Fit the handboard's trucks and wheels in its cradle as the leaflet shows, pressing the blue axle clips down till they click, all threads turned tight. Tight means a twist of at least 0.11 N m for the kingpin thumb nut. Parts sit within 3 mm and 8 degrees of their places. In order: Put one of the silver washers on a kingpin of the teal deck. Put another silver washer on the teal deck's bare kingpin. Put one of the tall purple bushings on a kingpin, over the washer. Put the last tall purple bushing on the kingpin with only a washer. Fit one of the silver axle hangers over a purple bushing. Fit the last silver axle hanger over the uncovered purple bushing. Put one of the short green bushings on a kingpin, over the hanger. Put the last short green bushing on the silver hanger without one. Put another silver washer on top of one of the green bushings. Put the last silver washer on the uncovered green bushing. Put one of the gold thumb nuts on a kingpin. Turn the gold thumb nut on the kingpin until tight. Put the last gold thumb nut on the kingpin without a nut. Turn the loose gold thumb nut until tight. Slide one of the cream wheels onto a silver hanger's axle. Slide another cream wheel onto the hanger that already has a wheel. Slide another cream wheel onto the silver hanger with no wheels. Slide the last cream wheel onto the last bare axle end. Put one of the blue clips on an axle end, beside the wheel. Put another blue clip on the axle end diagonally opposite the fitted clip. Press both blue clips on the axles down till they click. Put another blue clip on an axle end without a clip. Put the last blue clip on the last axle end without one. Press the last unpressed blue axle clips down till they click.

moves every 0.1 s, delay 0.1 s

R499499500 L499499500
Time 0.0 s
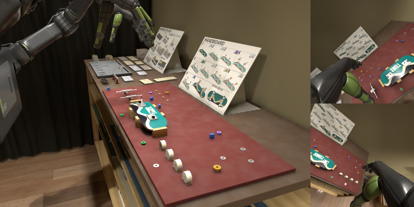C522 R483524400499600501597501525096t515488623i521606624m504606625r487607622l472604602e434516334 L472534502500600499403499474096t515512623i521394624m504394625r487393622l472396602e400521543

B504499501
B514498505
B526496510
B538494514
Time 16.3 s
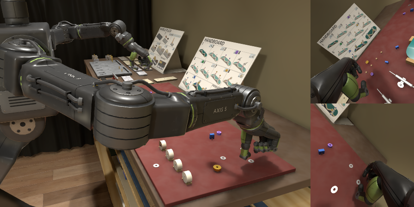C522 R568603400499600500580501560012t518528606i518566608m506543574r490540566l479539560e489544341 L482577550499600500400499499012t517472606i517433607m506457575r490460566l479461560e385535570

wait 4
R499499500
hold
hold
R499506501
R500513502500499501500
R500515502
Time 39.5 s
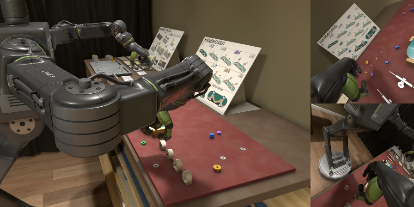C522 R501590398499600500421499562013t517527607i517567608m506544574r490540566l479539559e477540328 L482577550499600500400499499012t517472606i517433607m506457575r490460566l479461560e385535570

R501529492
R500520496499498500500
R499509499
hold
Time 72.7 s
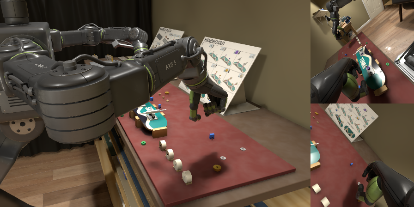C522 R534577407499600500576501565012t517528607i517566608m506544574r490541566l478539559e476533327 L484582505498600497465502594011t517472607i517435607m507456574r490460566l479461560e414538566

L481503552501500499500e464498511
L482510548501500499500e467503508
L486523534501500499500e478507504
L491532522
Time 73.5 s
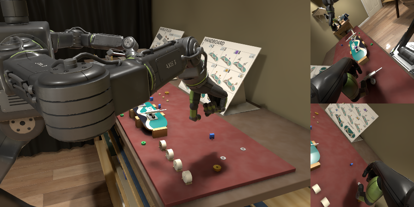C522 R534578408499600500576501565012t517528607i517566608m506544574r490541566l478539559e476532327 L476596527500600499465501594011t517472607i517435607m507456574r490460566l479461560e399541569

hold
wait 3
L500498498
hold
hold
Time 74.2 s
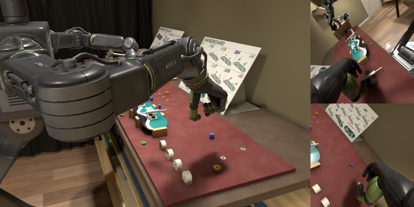C522 R534577408499600500576501565012t517528607i517566608m506544574r490541566l478539560e476532327 L476596527500600499465501594011t517472607i517435607m507456574r490460566l479461560e399541569

hold
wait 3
L498506499500499500500
L498513498500498500500
L498515498
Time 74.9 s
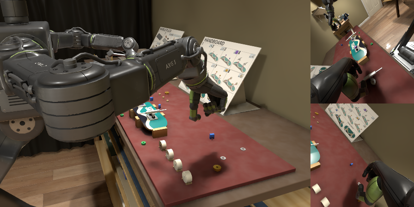C522 R534577408499600500576501565012t517528607i517566608m506544574r490541566l478539559e476532327 L476599526500600499463501593011t517472607i517435607m507456574r490460566l479461560e399542569

L499513499t500495500i500505501
L500509500
Li500505500
L499500500t500498500i501506500
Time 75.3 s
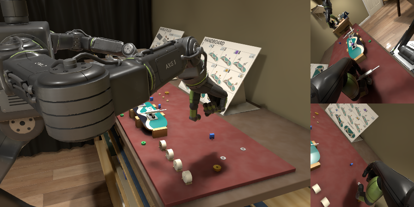C522 R534577408499600500576501565012t517528607i517566608m506544574r490541566l478539560e476532327 L476603526500600499463501593004t517467607i518439608m507456574r490460566l479461560e399544569

Li501506500
Lt501498500i501506500
Lt500497499i500501499
Lt500500499i500502498
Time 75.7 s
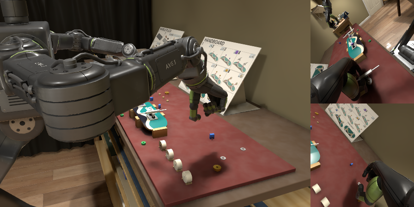C522 R534577407499600500576501565012t517528607i517566608m506544574r490541566l478539560e476532327 L476603526500600499463501593001t517466607i519444609m507456574r490460566l479461560e399544569

Lt500498498i501505497m500500499r500499498l500499499
Lt501496497i502507496m500500497r500500497l500500497
Li501506497l501500497
R495500501500499500500 L499495500i501506497m500500497r500500497l501500497
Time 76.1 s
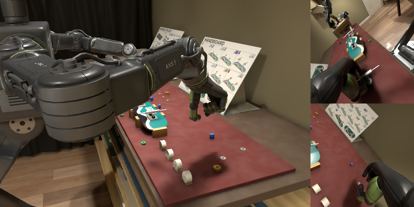C522 R534577407499600500576501565012t517528607i517566608m506544574r490541566l478539560e476532327 L476603526500600499463501593000t518465606i519445608m507456571r490460564l479461557e399544569

R490503503500496500500 L499490500m500500497r500500497l501499497
R481507507500491500500 L499480500m500500497r500500497
R470511511500485500500 L499470499500499500500t500496498m500500497r500500497l500500498
R462514514500481500500 L499471496500493500500m500500497r500500497l500500498
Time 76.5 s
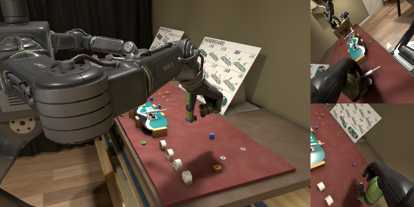C522 R526581410499600500567501574012t517528607i517566608m506544574r490541566l478539560e474533325 L476596526500600499462501593000t518465606i519445608m507456568r491460560l479460554e398542569

R459516515500480500500 L500480493500483500500e492488502
R459516515500480500500 L501489489500474501500m500500497r499499498l500499498
R460516515500480500500 L501492486499467501500
R462515515501480501500 L501493484499464500500
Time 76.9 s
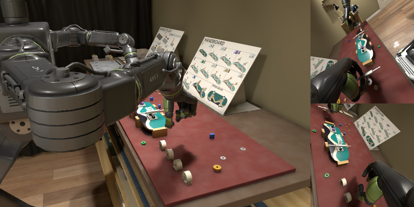C522 R511587416499600499546501589012t517528607i517566608m506544574r490541566l478539559e473535324 L476590523499600499438500578000t518465606i519445608m507456565r490460558l479460552e394538570

R463515514501481501500 L501494484499463500500m500499498r500499499l500499499
R466515513500483500500 L502494484498464500500
R472517511500486500500 L502494483498464500500
R478519508500489500500e506502505 L501494484499464500500r500498499e519506498
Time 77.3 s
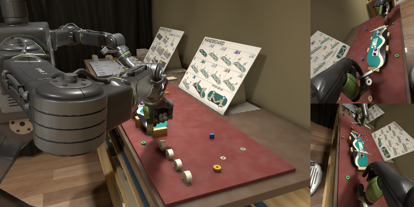C522 R496594422499600499520501598012t517528607i517566608m506544574r490541566l478539560e475538326 L477588516499600497407500536000t518465606i519445608m507455563r490459557l478458551e394537570

R486517504500493500500 L502493484499462499500
R493514502 L502493483499460499500
R498509500 L503493482499459499500
L503494481499459499500e562500478
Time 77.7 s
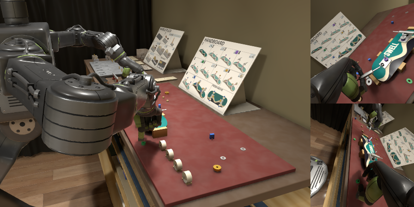C522 R491601424499600499512501599012t517528607i517566608m506544574r490541566l478539560e476538327 L478586509502600496402501481000t518465606i519445608m507455562r490457556l478458551e410540567

L502494481500458499500e566496472
R499500500 L502493482500459500500e564487465
Re500503500 L501494482500460500500e559475460
R498498500 L501493482501459500500e552464457
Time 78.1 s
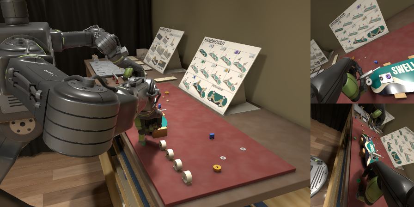C522 R491602424499600499512501599012t517528607i517566608m506544574r490541566l478539560e476539327 L480584501505600497431501428000t518465606i519445608m507455562r490457556l478458551e437534553

L502493483501459500500e543462455
L502493484501459500500e534464455
L501494487501467500500e523472464
L500496492500479500500e512481477
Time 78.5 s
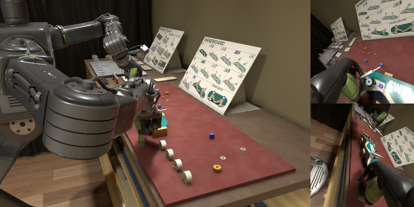C522 R491602423499600499512501599012t517528607i517566608m506544574r490541566l478539560e476539327 L481581493507600502482503402000t518465606i519445608m507455562r490457556l478458551e452520536

L499497496500486500500e506487486
L499497496500488499500e505488486
L499497495500488500500e505486484
L499498493500488501500e500459473
